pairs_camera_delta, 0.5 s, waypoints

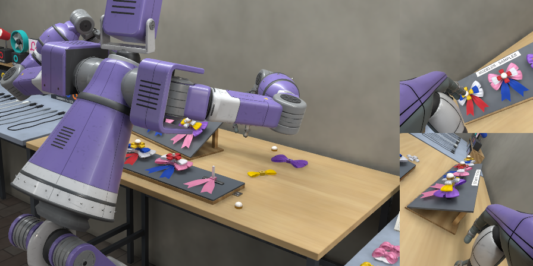R 141 -6 1891, -4 95 32, -56 -28 78, 20, tips 15 23 124, 15 71 125, 6 43 74, -10 40 66. L -324 -210 1986, -3 95 32, -62 23 -75, 96, tips 15 12 123, 21 -106 124, 4 -106 125, -13 -107 122. Base. Camera 690, 3 -95 -32

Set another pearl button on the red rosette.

R: position x=+125 y=+10 z=+92 rotation rx=-1.0 ry=+34.1 rz=+11.0 thumb thumb_x=+0 thumb_y=+0 thumb_z=+0 index index_x=-1 index_y=+0 index_z=+1 middle middle_x=+0 middle_y=+0 middle_z=+0 ring ring_x=+0 ring_y=+0 ring_z=+0 | L: position x=+0 y=+0 z=+0 | base forward=+0 left=+0 turn_left=+0.0
